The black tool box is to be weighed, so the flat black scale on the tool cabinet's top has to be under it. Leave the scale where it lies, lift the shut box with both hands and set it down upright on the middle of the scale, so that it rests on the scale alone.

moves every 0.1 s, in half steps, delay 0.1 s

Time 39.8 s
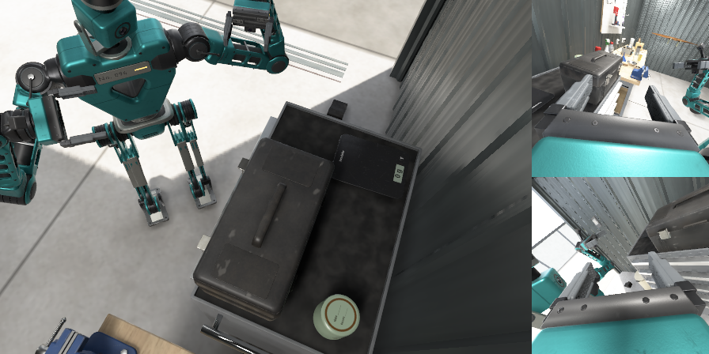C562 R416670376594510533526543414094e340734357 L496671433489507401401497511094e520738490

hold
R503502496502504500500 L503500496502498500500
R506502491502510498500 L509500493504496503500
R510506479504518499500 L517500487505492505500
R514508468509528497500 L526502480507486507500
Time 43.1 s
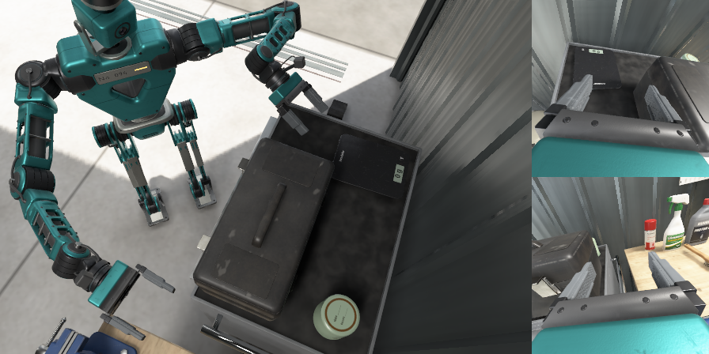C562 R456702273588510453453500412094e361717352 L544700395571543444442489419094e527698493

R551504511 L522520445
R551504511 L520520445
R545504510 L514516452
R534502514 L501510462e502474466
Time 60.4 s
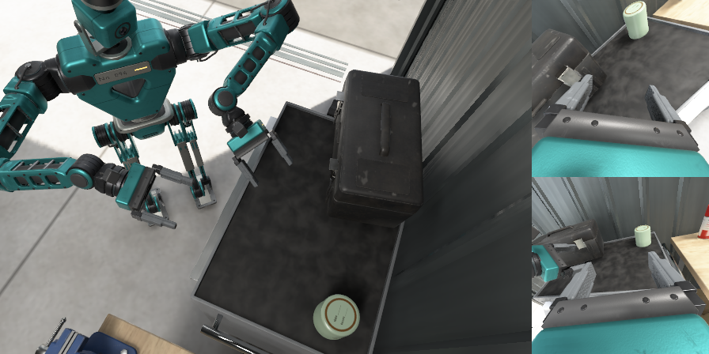C562 R464689328595519475473508404094e342697351 L515704356559550437421550465094e518665455

hold
hold
hold
hold
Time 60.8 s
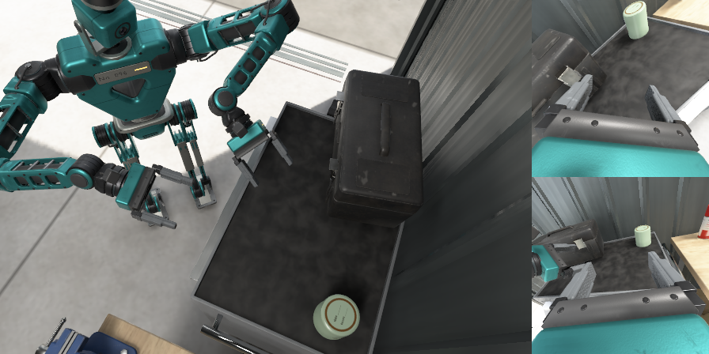C562 R464689328595519475473508404094e342697351 L515704356559550437421550465094e518665455

done
